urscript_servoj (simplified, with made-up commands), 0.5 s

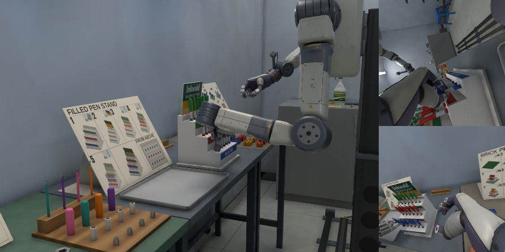R joints 15 97 -56 129 -119 -6 -103, 389 -250 1072, 5 82 -57, 99 -11 -8, 30, tips 15 24 124, 24 69 126, 7 69 125, -10 40 66, -22 39 60. L joints -6 15 -2 107 -100 84 32, 414 95 941, 62 -60 -50, 70 71 1, 0, tips 15 -36 125, 16 -59 125, 7 -43 72, -10 -40 64, -22 -39 58. Torso joints 844. Base. Camera -65 1373 1221, 41 -89 -17, -91 -42 -1
right: servoj([0.2580, 1.6950, -0.9836, 2.2524, -2.0811, -0.1036, -1.8021])
right: rq_move(175)
right: set_thumb([0.015, 0.024, 0.124])
right: set_index([0.024, 0.069, 0.126])
right: set_middle([0.007, 0.069, 0.125])
right: set_ring([-0.010, 0.040, 0.066])
right: set_little([-0.022, 0.039, 0.060])
left: servoj([-0.1078, 0.2704, -0.0418, 1.8697, -1.7478, 1.4578, 0.5671])
left: rq_move(254)
left: set_thumb([0.015, -0.036, 0.125])
left: set_index([0.016, -0.059, 0.125])
left: set_middle([0.007, -0.043, 0.072])
left: set_ring([-0.010, -0.040, 0.064])
left: set_little([-0.022, -0.039, 0.058])
set_torso([0.844])
set_base([0.000, 0.000, 0.0000])

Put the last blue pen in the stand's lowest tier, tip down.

right: servoj([0.2578, 1.6936, -0.9839, 2.2513, -2.0814, -0.1036, -1.8026])
right: rq_move(173)
right: set_thumb([0.015, 0.023, 0.125])
right: set_little([-0.021, 0.039, 0.060])
left: servoj([-0.1081, 0.2546, -0.0410, 1.8226, -1.7608, 1.4578, 0.5212])
left: rq_move(239)
left: set_thumb([0.015, -0.031, 0.125])
left: set_index([0.016, -0.063, 0.126])
left: set_little([-0.021, -0.039, 0.057])
set_base([0.000, 0.000, -0.0001])
